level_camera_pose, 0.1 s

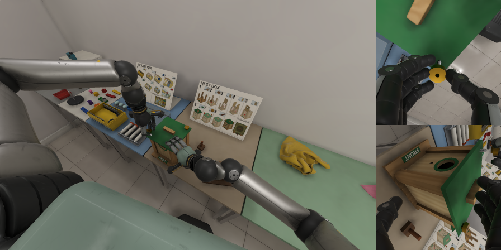R -53 550 314, -49 61 63, -38 -79 48, 109, tips 0 -64 145, 23 63 147, 0 63 147, -23 63 147. L -198 502 410, 0 100 7, -1 7 -100, 20, tips 0 19 145, 23 -13 145, 0 -19 147, -23 -13 145. Base. Head 20 48. Camera 729, 0 75 66, 100 0 0
R487638328451561563462421548109t500500500i500500500m500500500r500500500 L450625352500600507499507400020t500500500i500500500m500500500r500500500 B500500500 E500500

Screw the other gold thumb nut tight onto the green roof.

Rr500499501 L451625352500600507499507400005t500492497i500501500m500511497r500501499
